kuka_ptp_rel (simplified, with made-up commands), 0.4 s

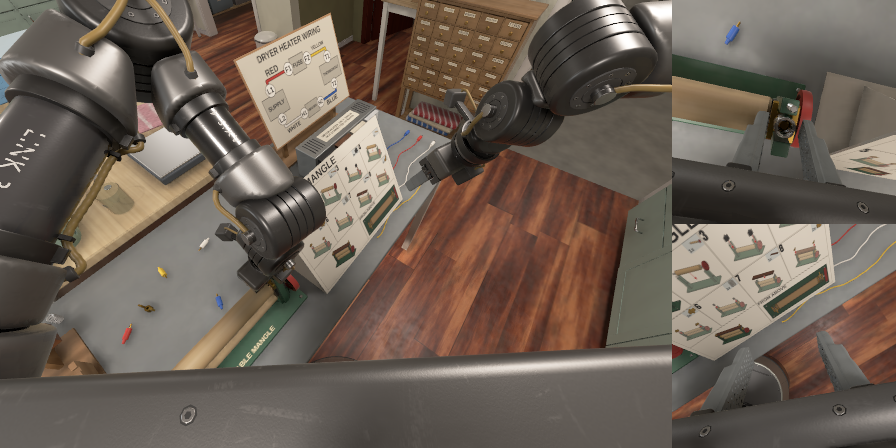R joints 111 42 -101 133 -69 -9 -29, 484 -203 308, 37 21 -91, 49 -87 0, 64. L joints 107 -8 -124 136 -71 -10 98, 354 134 170, 21 25 -95, 77 -64 0, 31. Torso joints 874. Base. Camera 121 -3 692, 56 -3 -83, -5 -100 0

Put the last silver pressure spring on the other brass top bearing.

R: PTP_REL {A1 -0.03, A2 -0.44, A3 -0.02, A4 -0.24, A5 -0.05, A6 0.00, A7 0.18}
L: PTP_REL {A1 6.96, A2 6.19, A3 3.27, A4 3.02, A5 2.02, A6 6.61, A7 0.19}
